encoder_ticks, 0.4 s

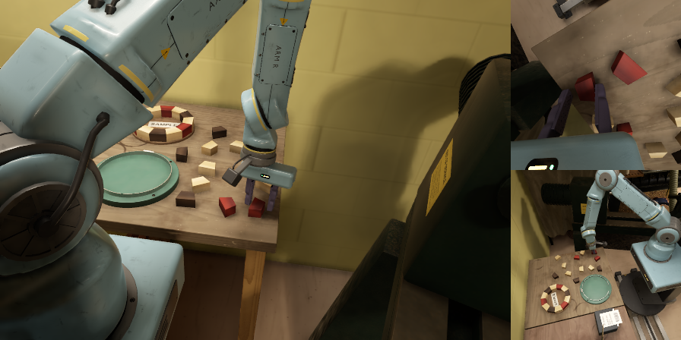R joints 35 52 12 119 -38 26 8, 418 -182 31, -17 4 -98, 21 98 0, 36. Torso joints 480. Camera -157 -213 513, 81 4 -58, 11 -99 8
2445,2642,2179,3398,1618,2348,2144,36,480

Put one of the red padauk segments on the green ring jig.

2446,2645,2178,3397,1618,2346,2144,0,480
